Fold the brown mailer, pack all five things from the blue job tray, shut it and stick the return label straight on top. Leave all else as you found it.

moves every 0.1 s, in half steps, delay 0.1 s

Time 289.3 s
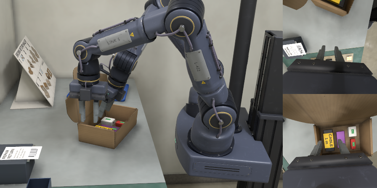C521 R473634534465593514537500593054e523538584 L467620485500600500599500488031e533530456

B467543436
B469541439
B472537444
B479526459
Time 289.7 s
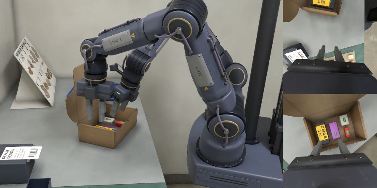C521 R486634535468593520553500585054e543538577 L472619488500600500596500471031e532530448

B489513479
hold
hold
hold
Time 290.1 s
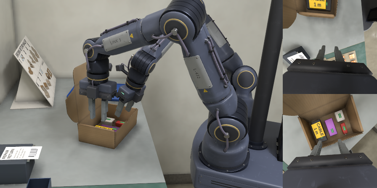C521 R490634535469593522557500582054e552538573 L473620489500600500594500465031e530530446

hold
hold
hold
hold
R498476544487490500486 L481456528503500510505
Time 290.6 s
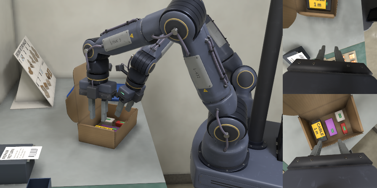C521 R490634535469593522557500582054e552538572 L473620489500600500594500466031e530530445

R495452586475478500473 L461412554507498517511
R492436615467474501500 L450386573507498521500
R493438612466472500460 L449392571507498521507
R491438608468472499500 L448404579507498519500
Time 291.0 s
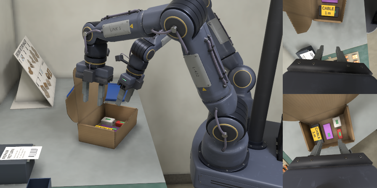C521 R489626549468595504547512587054e563536589 L466605498491600503594510467042e531529448

R491438608469472501462e560530593 L448418590506498515500
R480440605471474501500e535542581 L449440605503500510500
R464446604473478500485 L452460615501500506500
R434462586481484499500 L459486607
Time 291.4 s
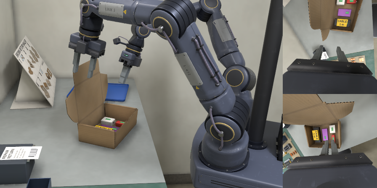C521 R486614571470592477530532590002e576541608 L455588516480598507592521468046e524532459

R406476571490490498500 L465508593
R393494554497496499500 L479542556
R398512542 L497562520503500501460
R435544518 L511546494503500501460
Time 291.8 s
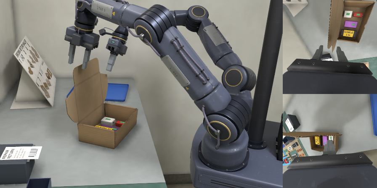C521 R468608588472590466523541588000e563554612 L448590535479598506592522468046e515540475

R471568501 L516520492501500502460
R495554496e489526508 L513504495
L508502498500500500467
hold
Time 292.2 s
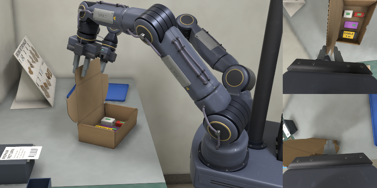C521 R460618590473590466523540588000e554562612 L450596535478597507592523468019e516539473

L501498497
hold
hold
R501498497
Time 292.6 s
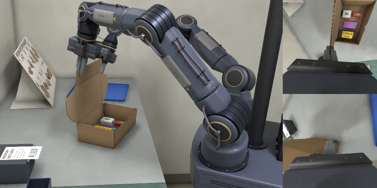C521 R459619590472590467523540589000e554562612 L450597535480598507592522468002e516539473

hold
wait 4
R503500496 L499494498
hold
hold
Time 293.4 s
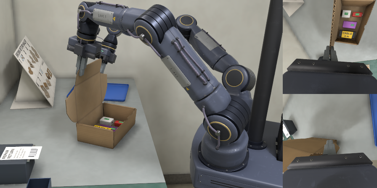C521 R459619590472590467523540589000e554562612 L450597534480598507592521468002e515539473

hold
R522494502504500503500
R542492503509500509500
R554492495520504517500
R552494479531506525500
